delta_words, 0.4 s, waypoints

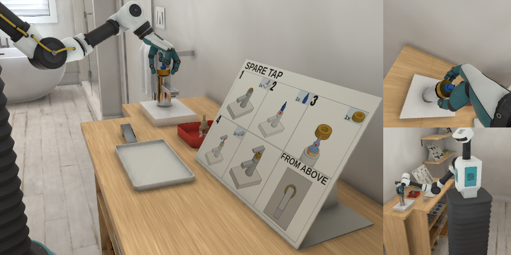R -101 273 1347, 0 100 0, 100 0 3, 53, tips 15 12 125, 24 81 125, 6 81 125, -10 41 60, -22 41 54. Base. Camera 1286, 0 34 94, 100 0 0

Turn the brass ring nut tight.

R up 1 ccw 56 open 1t500500500i500500500m500501500r500499504l501499503 B500500500
